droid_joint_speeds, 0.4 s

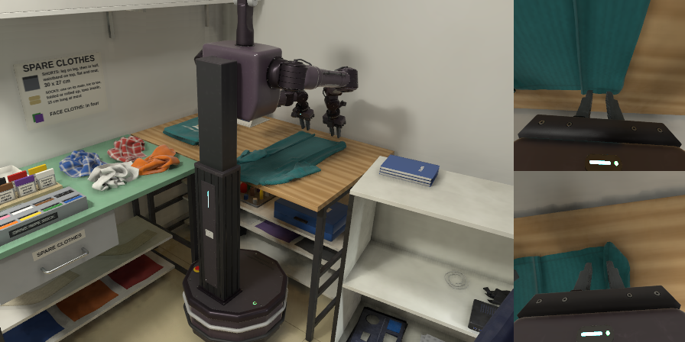R joints 81 17 -108 60 -53 -13 135, 660 -116 865, 36 0 -93, -2 -100 -1, 27. L joints 33 -1 -22 63 -12 -75 32, 662 75 859, 35 0 -94, 2 100 1, 24. Torso joints 789. Base. Camera -1246 -1131 1661, 70 57 -43, 64 -77 2

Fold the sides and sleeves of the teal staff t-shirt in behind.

[0.17, 0.32, -0.05, 0.32, -0.16, 0.18, -0.01, 0.66, -0.02, -0.12, 0.02, 0.07, 0.01, -0.24, 0.05, 0.71, -0.002, 0.000, 0.000, 0.000]
